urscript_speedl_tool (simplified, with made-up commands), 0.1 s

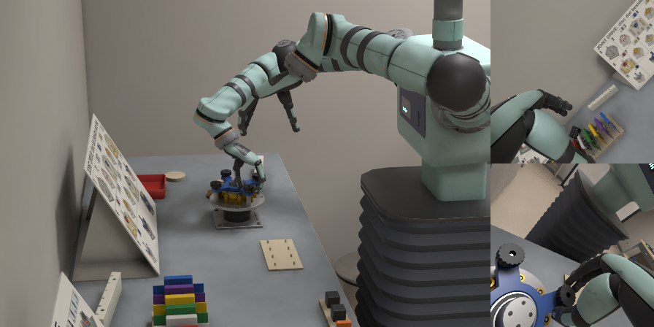R 11 744 1901, 0 100 -2, 90 -1 -44, 32, tips 13 17 104, 18 62 105, 4 62 105. L 47 455 1463, 0 100 0, 99 0 11, 81, tips 13 10 103, 18 -89 104, 3 -90 105. Base. Camera 859, 0 34 94, 100 0 0

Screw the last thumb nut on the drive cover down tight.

right: speedl(in_tool([0.000, 0.000, 0.000, 0.06, 0.04, -2.00]), a=5)
right: rq_move(152)
right: set_thumb([0.000, 0.000, 0.000])
right: set_index([0.000, 0.000, 0.000])
right: set_middle([0.000, 0.000, 0.000])
left: speedl(in_tool([0.000, 0.000, 0.000, 0.00, 0.00, 0.00]), a=5)
left: rq_move(0)
left: set_thumb([0.000, 0.000, 0.000])
left: set_index([0.000, 0.000, 0.000])
left: set_middle([0.000, 0.000, 0.000])
set_base([0.000, 0.000, 0.00])
